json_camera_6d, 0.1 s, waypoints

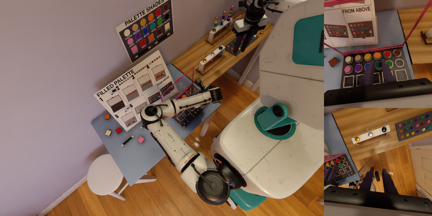R 406 -306 781, 13 43 90, 97 -26 -2, 30. L 165 -57 912, -27 0 96, 72 -67 21, 25. Base. Camera 857, -13 -42 -90
{"right": {"position": [0.406, -0.306, 0.781], "rotation": [-0.224, -0.867, 0.445, 0.966, -0.259, -0.018], "gripper": 0.030}, "left": {"position": [0.165, -0.057, 0.912], "rotation": [-0.641, -0.747, -0.178, 0.717, -0.665, 0.207], "gripper": 0.025}, "base": [0.000, 0.000, 0.000]}

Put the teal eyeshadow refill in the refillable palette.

{"right": {"position": [0.406, -0.304, 0.782], "rotation": [-0.223, -0.870, 0.439, 0.965, -0.260, -0.025], "gripper": 0.030}, "left": {"position": [0.166, -0.056, 0.915], "rotation": [-0.631, -0.755, -0.180, 0.726, -0.656, 0.206], "gripper": 0.040}, "base": [0.000, -0.001, -0.001]}
